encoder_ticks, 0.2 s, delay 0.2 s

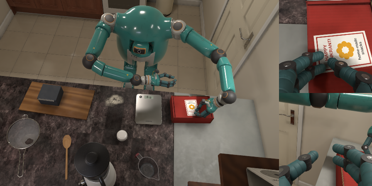R joints 93 35 -81 98 4 19 154, 381 218 165, -20 97 -10, 94 22 25, 24, tips 0 -21 146, 12 20 147, -12 20 147. L joints 83 72 -63 54 121 -94 1, 552 382 96, -3 -50 -87, -100 3 1, 4, tips 0 12 145, 12 -11 146, -12 -6 144. Torso joints 467. Base. Camera 1223 34 1317, -53 -1 -85, -9 100 4
3107,2443,1125,3158,2093,2269,3799,24,0,-21,146,12,20,147,-12,20,147,2997,2862,1335,2661,3426,982,2064,4,0,12,145,12,-11,146,-12,-6,144,467,0,0,2048

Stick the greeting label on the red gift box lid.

3108,2443,1125,3158,2093,2269,3800,24,0,-21,146,12,20,147,-12,20,147,3002,2854,1339,2693,3419,998,2101,7,0,13,146,12,-11,147,-12,-13,147,466,0,0,2048
